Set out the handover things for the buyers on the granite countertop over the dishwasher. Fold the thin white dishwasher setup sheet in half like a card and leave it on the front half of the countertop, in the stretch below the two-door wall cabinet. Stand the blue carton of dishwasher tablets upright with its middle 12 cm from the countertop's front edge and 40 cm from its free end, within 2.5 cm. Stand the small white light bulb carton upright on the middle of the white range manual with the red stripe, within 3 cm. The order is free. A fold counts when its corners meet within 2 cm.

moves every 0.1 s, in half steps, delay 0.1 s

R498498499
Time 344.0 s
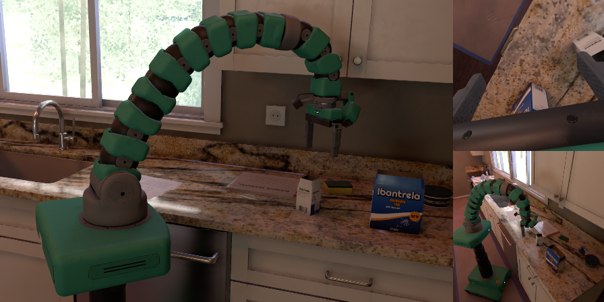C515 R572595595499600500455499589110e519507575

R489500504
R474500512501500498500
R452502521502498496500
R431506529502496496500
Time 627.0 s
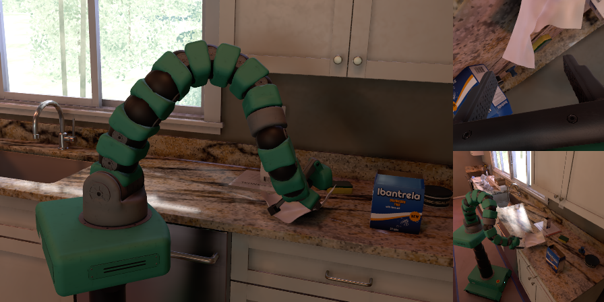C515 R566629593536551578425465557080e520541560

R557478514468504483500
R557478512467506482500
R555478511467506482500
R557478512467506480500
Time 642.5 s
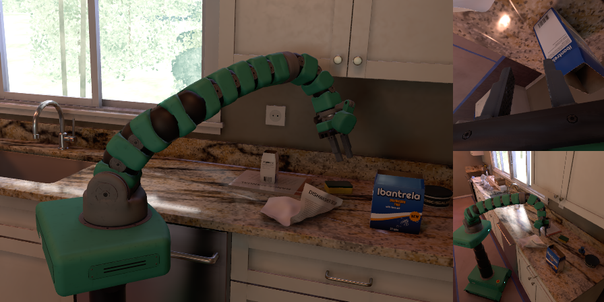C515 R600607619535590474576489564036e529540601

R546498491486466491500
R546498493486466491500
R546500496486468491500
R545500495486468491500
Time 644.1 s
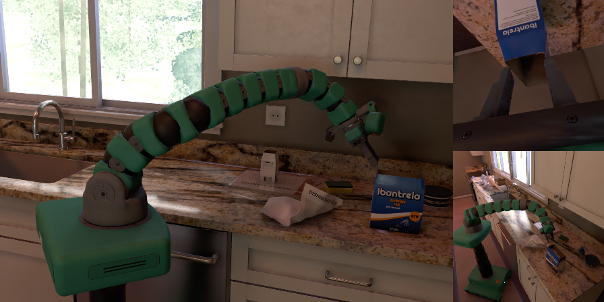C515 R622610615558579478534501594069e534548597

R537554482496494485534
R543558481496494485500
R541554480497496488500
R536542486
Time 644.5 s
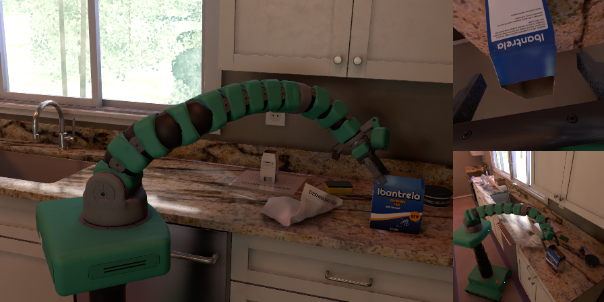C515 R630622611565572478531501595110e538558596

R525526490500498496500
R512508493
R502500496
hold
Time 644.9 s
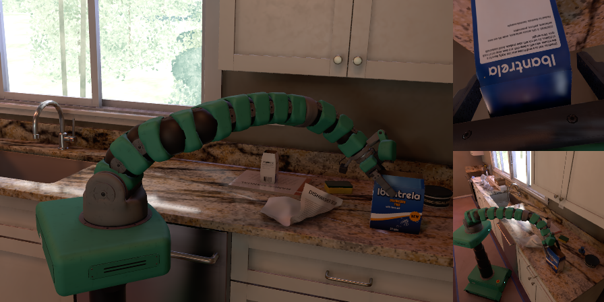C515 R635628610567571479530500595110e541563595

hold
R501496498500500500460
R500496500500500500460
R498498499500500500460
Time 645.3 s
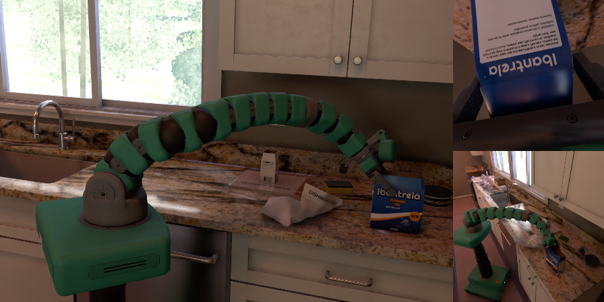C515 R635628610568571479530500595072e541563595

R496498498500500500460
R497498496500500500490
R499498497500500500490
R498498499500500500490
R498498499500500500490
hold
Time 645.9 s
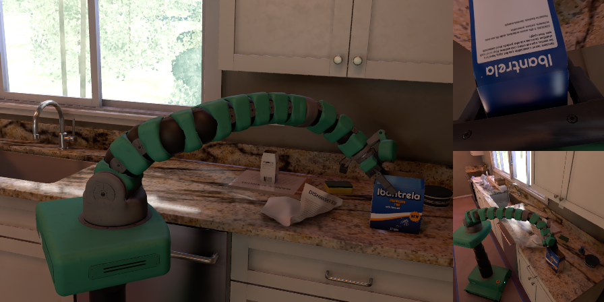C515 R635628610568571479530500595071e541563595

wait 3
R496482498500498500500e496494494
R495466497500494500500
R490460497500486500500
R482466500499476497500
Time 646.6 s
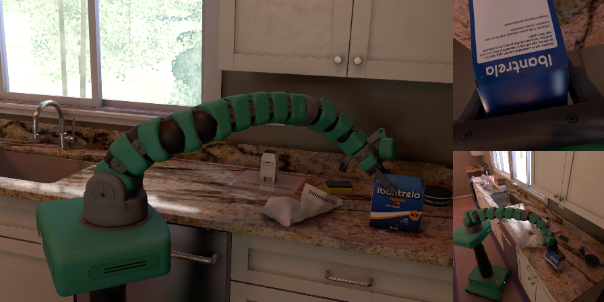C515 R635625610568571481526500596071e539558593

R479478499499468497500
R477486493497466501500
R477492491497466501500
R476492495497466501500
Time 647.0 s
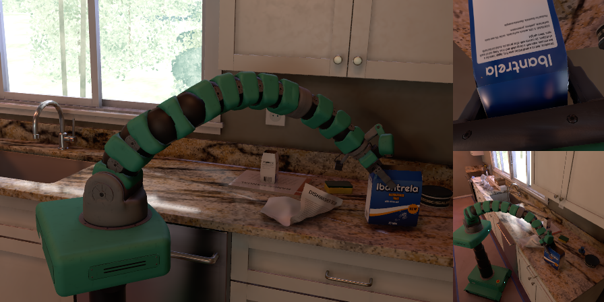C515 R631622609571571499502500600071e532548591

R478490494497472501500
R482486496500476500500
R487488496500478500500
R485490495498480499500e508472470
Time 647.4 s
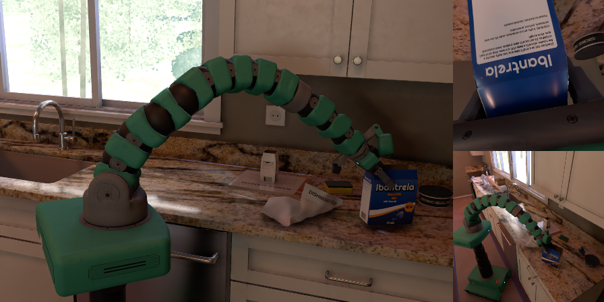C515 R627622608570570514481499598071e533539587

R485492495498480499500e508482466
R486492493498480499500
R487492494499480497500
R485492495501478498500
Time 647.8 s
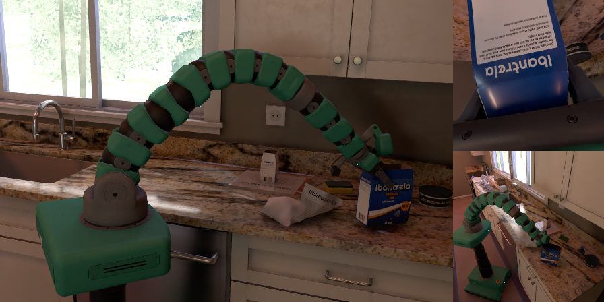C515 R624621607566571524466500594071e536536577

R481494493500476500500
R482494491499474497500
R477496491499470497500
R474496490501466498500
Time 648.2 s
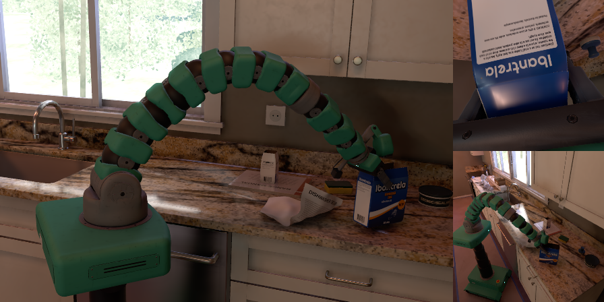C515 R620622607560571536448500585071e536538563

R475494488501466498500
R474496490499466497500e500514458
R473496491499466497500e502514468
R474494490501466498500e501516470
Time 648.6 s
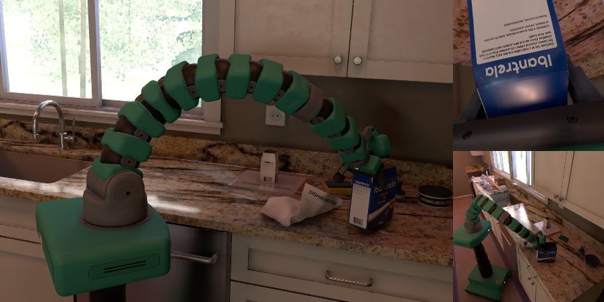C515 R614622606548571551427500568071e535542553

R474494490501466498500e502518477
R474496490502466496500e505520480
R474496490500466496500e506516487
R475502492499468497500e511516496
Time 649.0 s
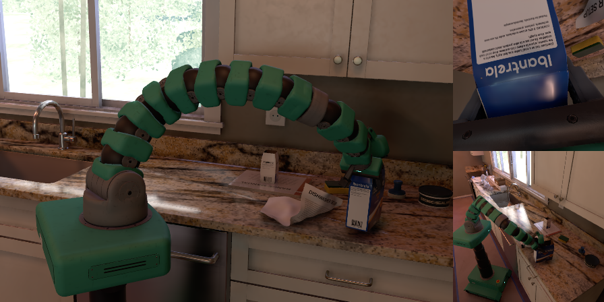C515 R609622604533571563411500546071e536546549

R484512497501478498500e513520500
R488520497501486498500e514518498
R492522498e512514497
R496518498e510510498
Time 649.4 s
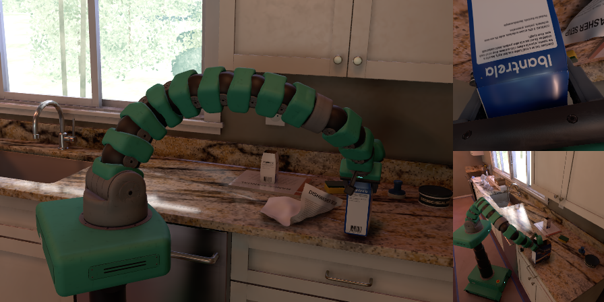C515 R606625603523571567405501533071e538549549

Re507508499
R497502501499498502500
hold
hold
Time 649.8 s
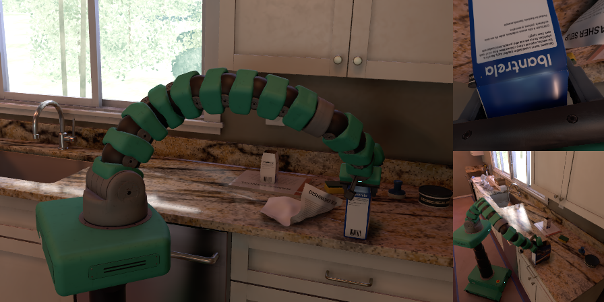C515 R605627602523570568405500532071e539550549

R496506503498498499539
hold
hold
R499498502
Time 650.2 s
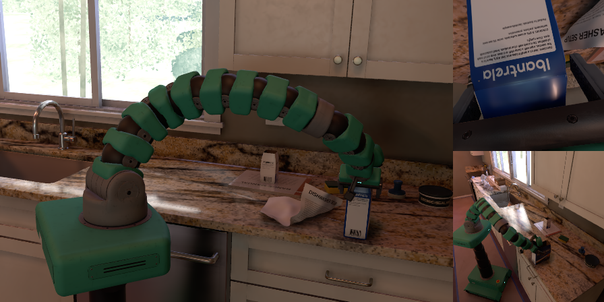C515 R605629603523570567405500532110e539551549

hold
hold
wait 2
R494488488
R491476473
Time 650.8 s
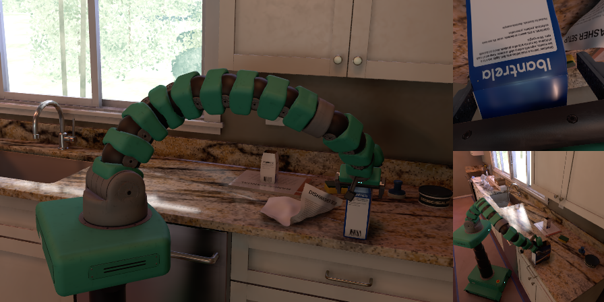C515 R605628603523571567405501531110e539550548

R484460455
R478454445499502502500
R459450443494506504500
R438456448488508507500
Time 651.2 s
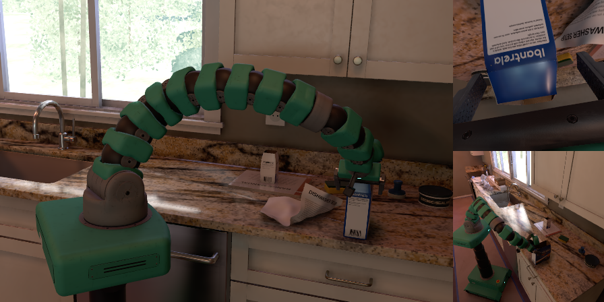C515 R601620593524571566406501533110e533541537

R420476473481512511500
R410496497478516514500e450434498
R404502511476516513500e450432529
R402502511473516514500e450430554
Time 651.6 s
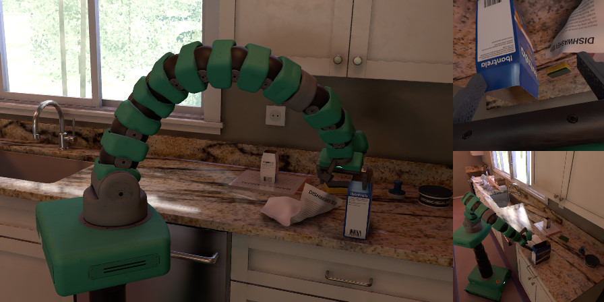C515 R583617590524581553409500542110e522526535

R408504507475516515500e454436569
R420504506479516512500e456450572
R438504504484512510500e465466559
R458500504488508507500
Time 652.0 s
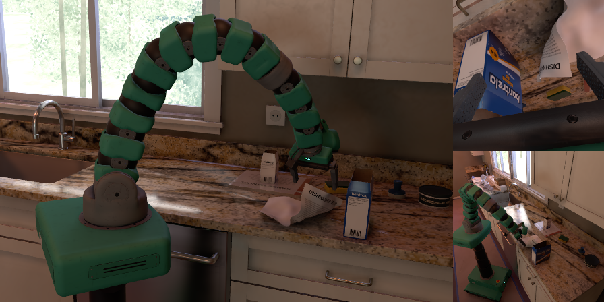C515 R565618591523591535415501553110e512515549

R477500502
hold
hold
hold
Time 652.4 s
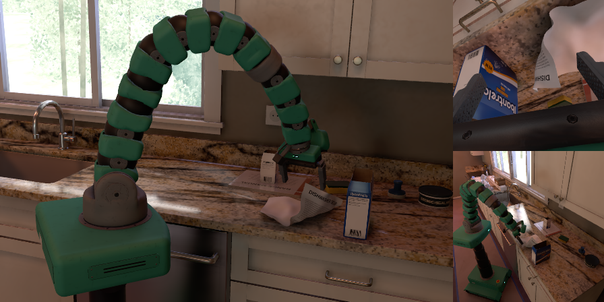C515 R560619591522593531417501555110e510513552

R500498500
hold
R494498504500502500460
R480498515501506498500
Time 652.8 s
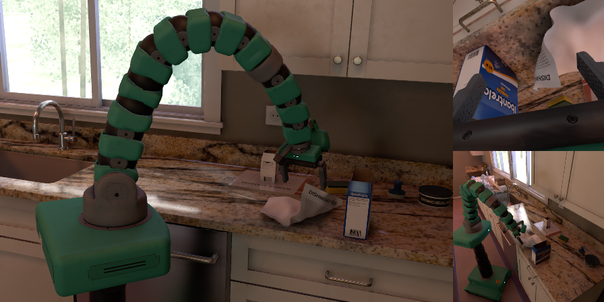C515 R560619592521593531417501556110e510513553

R464500529504510497500
R449502542506514496500
R430504553506518496500
R421504562507522495500
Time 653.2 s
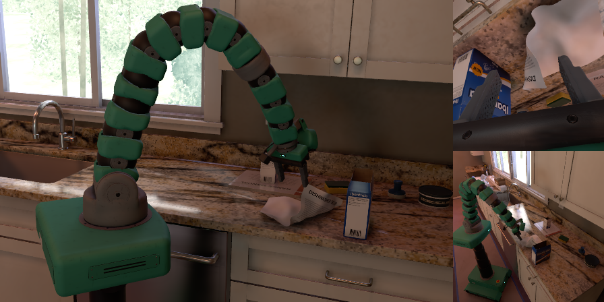C515 R550620600528591531423501564070e501511560

R418506565507522495500
R419506567508522493500
R423512572508524493500
R432520576508526493500
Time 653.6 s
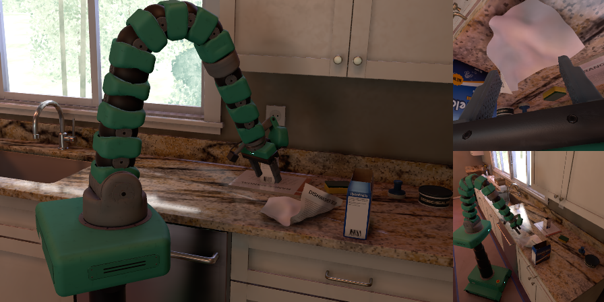C515 R533622615538587530436502577070e486511577

R449528582509528491500
R466538586508530488500
R478546587509532486500
R483552587509532486500e440570640
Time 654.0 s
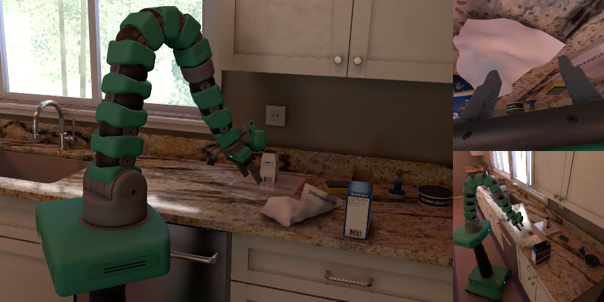C515 R525630633552582524456501590070e472520606

R486554580508528488500e445576624
R492562563507520490500
R499568539503512493500
R503568517
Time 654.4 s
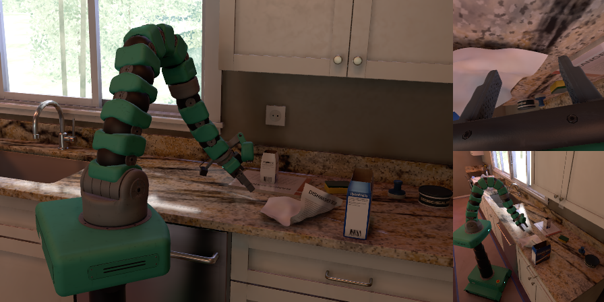C515 R524642645561577518471501596070e464532625

R503560508
R506548501
R504534502
R504514502
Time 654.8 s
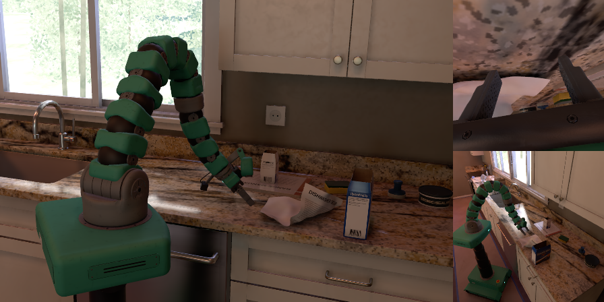C515 R525655647562576518472501596070e472545632

R500502500
hold
hold
R499502493500500504500
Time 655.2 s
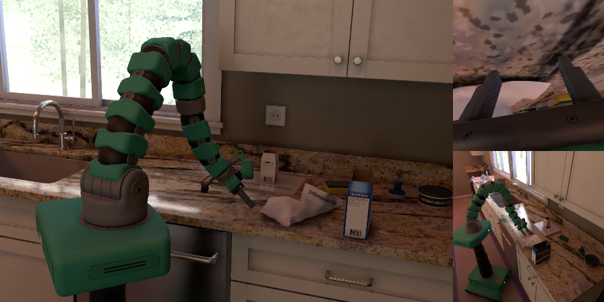C515 R525655647562576518471501596070e472545631

R500504487498500508500
R502504483497500512500
R503502484497500512500
R511500486
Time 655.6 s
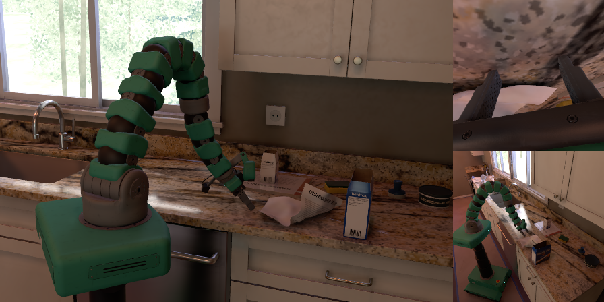C515 R525656644556581517471500596070e476544629

R519498489
R522490491
R521482493
R515472496
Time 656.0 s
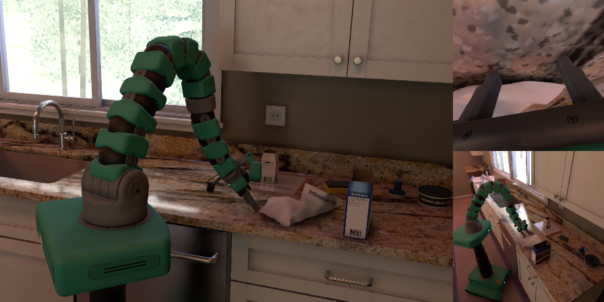C515 R529656642555582516471500596070e480543627

R512464499
R510460498
R512460497
R517460497497500501500
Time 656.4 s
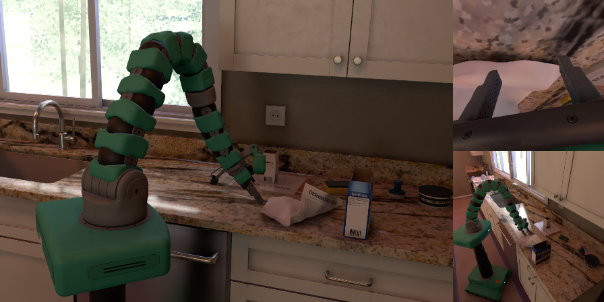C515 R532647642555582517471500596070e477536624

R518462495
R518466495
R518472495
R510484498
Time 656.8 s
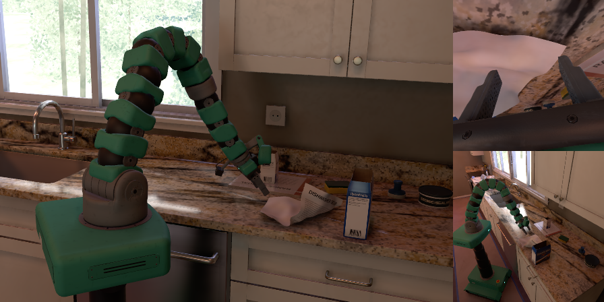C515 R536640641555582516472501596070e474532623

hold
hold
hold
R485506495501500503500
R468518489499500506500
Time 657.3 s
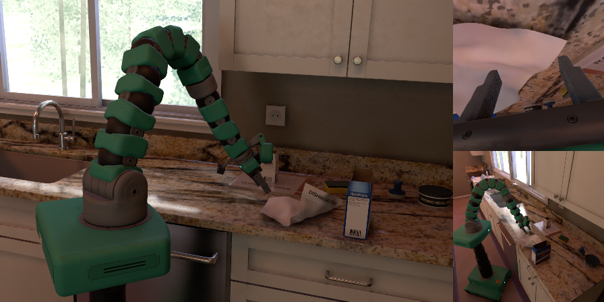C515 R537640641555582516472501596070e475532622

R452534484497500510500
R444546482495500511500
R459552483496500509500
R481550489
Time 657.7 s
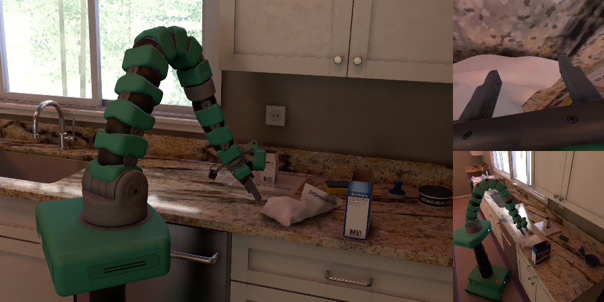C515 R526649637549586514471501596070e477535622

R502540492
R508526493
R518512491
R522500491
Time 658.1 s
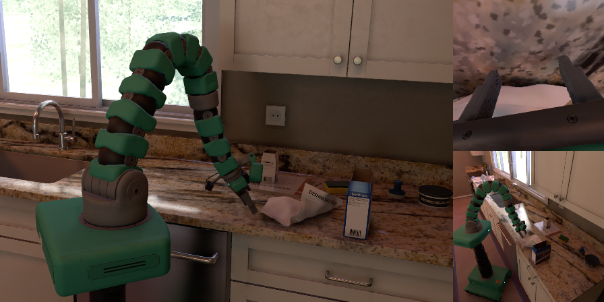C515 R527657635548586514471501596070e484541622

R521488493
R518476495
R515468496
R512464497
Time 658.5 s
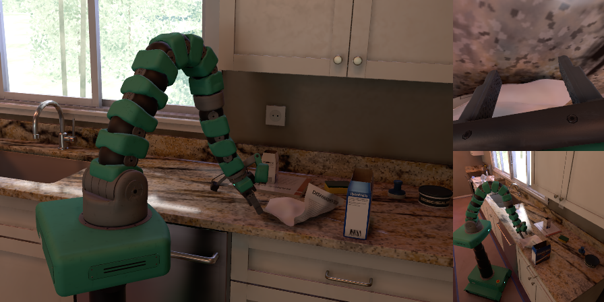C515 R531654634548586514471501596070e485537619

R510462498
R512462497
R517462497
R520464496
